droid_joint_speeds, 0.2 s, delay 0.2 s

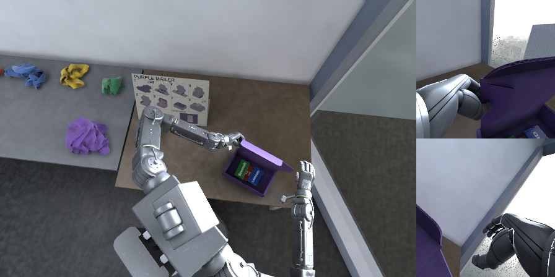R joints 34 53 -51 106 9 -8 53, 582 -141 294, 57 46 -68, 58 36 73, 45, tips 13 10 104, 18 68 105, 4 68 105, -11 69 102, -23 70 92. L joints 44 55 -80 113 1 -39 125, 509 128 169, 24 -63 -74, -95 -32 -4, 0, tips 12 -37 102, 17 -49 104, 4 -49 104, -10 -48 102, -24 -48 92. Torso joints 842. Base. Camera 106 -76 1374, 23 27 -94, 76 -65 -1

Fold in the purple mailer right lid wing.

[0.23, -0.44, -0.51, -0.75, 0.04, 0.24, -0.08, 0.35, 0.000, 0.000, 0.000, 0.000, 0.000, 0.000, 0.000, 0.000, 0.000, 0.000, 0.000, 0.000, 0.000, 0.008, 0.000, -0.01, 0.00, 0.00, 0.01, -0.01, 0.00, 0.00, 1.00, 0.000, 0.000, 0.000, 0.000, 0.000, 0.000, 0.000, 0.000, 0.000, 0.000, 0.000, 0.000, 0.000, 0.000, 0.000, 0.000, 0.000, 0.000, 0.00]
